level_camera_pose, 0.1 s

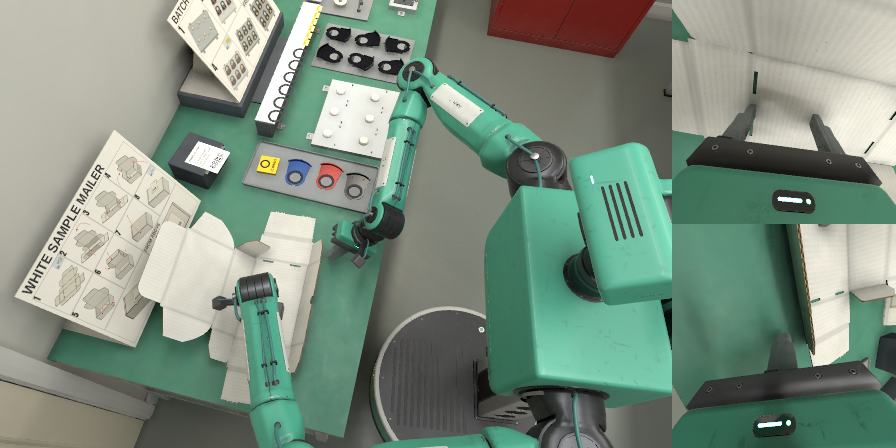R 16 1118 500, -57 82 -4, -81 -55 18, 0. L -141 1129 326, 0 100 0, 14 0 99, 80. Base. Camera 1143, 2 88 47, 100 -2 0
R504780375443582496419445518000 L465782331500600500514500599080 B500500500

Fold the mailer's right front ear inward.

L465785331501600500516500599081
